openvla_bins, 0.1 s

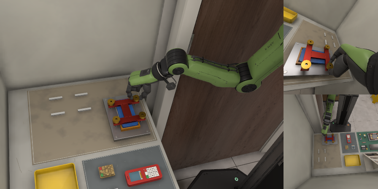R -21 11 1099, -15 67 73, -97 -23 0, 7, tips 8 31 123, 17 63 125, 6 44 67, -10 41 58. Base. Camera 1706, 11 -66 -74

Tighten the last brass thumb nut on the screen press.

128 128 128 122 132 133 0 129 128 128 128 128 128 128 128 127 128 128 128 128 128 128
